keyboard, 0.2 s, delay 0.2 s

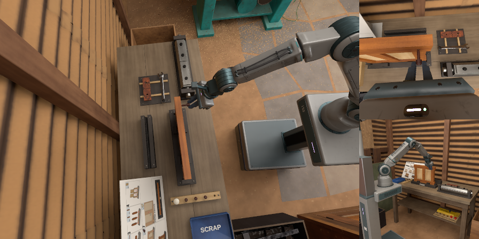R 50 799 317, -53 84 -8, -16 0 99, 16. Base. Camera 1072, 0 96 29, 100 0 0

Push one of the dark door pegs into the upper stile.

> a9 s1 x1
